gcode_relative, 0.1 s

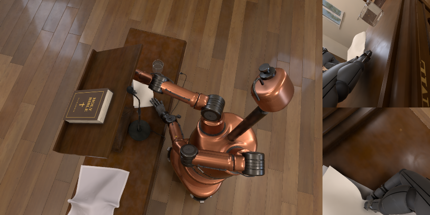R 274 -607 772, -44 63 -64, 54 -38 -75, 0, tips 11 32 106, 14 42 105, 5 36 59, -9 34 53. L 189 -428 724, 7 -28 -96, 6 96 -27, 26, tips 47 -87 62, 23 -121 80, 4 -131 83, -15 -122 82. Camera 637 95 2467, -25 -28 -93, -85 53 7

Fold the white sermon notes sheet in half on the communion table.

T1 G91 G1 X0.2 Y-0.5 Z1.1 A-0.2 B-0.4 C0.0 S0.0
T1 M100 (thumb) -0.1 3.0 -1.1
T1 M100 (index) -0.1 -2.8 -0.3
T2 G91 G1 X0.0 Y0.0 Z0.0 A0.0 B0.0 C0.0 S11.6
T2 M100 (middle) 0.1 1.5 0.5
